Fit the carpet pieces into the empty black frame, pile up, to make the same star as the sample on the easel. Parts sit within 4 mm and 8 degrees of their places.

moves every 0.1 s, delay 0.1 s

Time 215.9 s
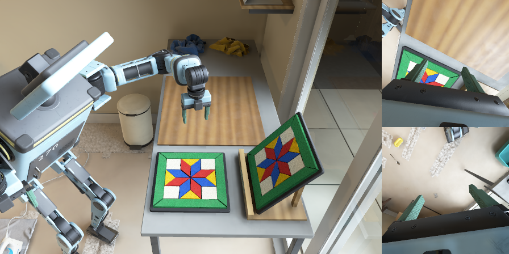C542 R380689371499600500567501575110e320667336 L505713502500600500597500524082e471682567

done
